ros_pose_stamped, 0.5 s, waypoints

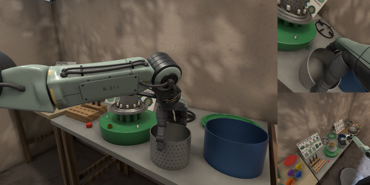R 532 -54 83, 0 0 -100, 90 43 0, 115, tips 21 -21 142, 28 133 146, 5 128 148, -16 125 145. Base. Camera 169 -381 357, 58 78 -25, 80 -60 -3
pose: {position: {x: 0.5318, y: -0.0540, z: 0.0831}, orientation: {x: 0.534, y: 0.846, z: 0.001, w: 0.000}}
gripper: {position: 0.1152}
thumb: {thumb_x: 0.0206, thumb_y: -0.0212, thumb_z: 0.1422}
index: {index_x: 0.0276, index_y: 0.1332, index_z: 0.1457}
middle: {middle_x: 0.0055, middle_y: 0.1283, middle_z: 0.1481}
ring: {ring_x: -0.0161, ring_y: 0.1248, ring_z: 0.1453}
base: {forward: 0.0000, left: 0.0000, turn_left: 0.000}

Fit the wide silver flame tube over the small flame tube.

pose: {position: {x: 0.5318, y: -0.0539, z: 0.1605}, orientation: {x: 0.534, y: 0.846, z: 0.001, w: 0.000}}
thumb: {thumb_x: 0.0190, thumb_y: -0.0098, thumb_z: 0.1454}
index: {index_x: 0.0266, index_y: 0.1172, index_z: 0.1507}
middle: {middle_x: 0.0056, middle_y: 0.1223, middle_z: 0.1493}
ring: {ring_x: -0.0161, ring_y: 0.1204, ring_z: 0.1463}
base: {forward: 0.0001, left: 0.0000, turn_left: 0.000}
